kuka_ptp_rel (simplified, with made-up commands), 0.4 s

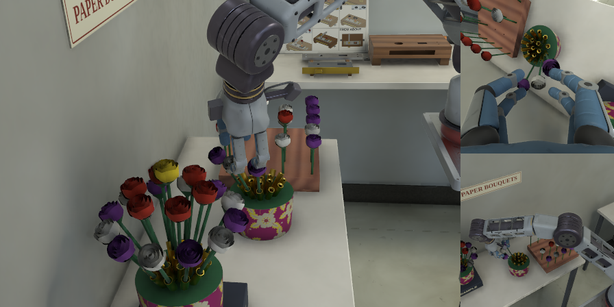R joints -47 47 61 -22 88 -64, 807 407 172, 11 -44 -89, -39 81 -45, 39, tips 18 -28 146, 18 27 146, -18 28 146, -18 -28 146. Torso joints 370. Camera 705 1178 575, 14 -87 -47, -99 -13 -5

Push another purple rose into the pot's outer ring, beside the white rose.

PTP_REL {A1 0.00, A2 -0.66, A3 -0.15, A4 0.26, A5 0.46, A6 -0.51}
GRIP(42.3)
SET_index({index_x 0.0, index_y 2.2, index_z 0.1})
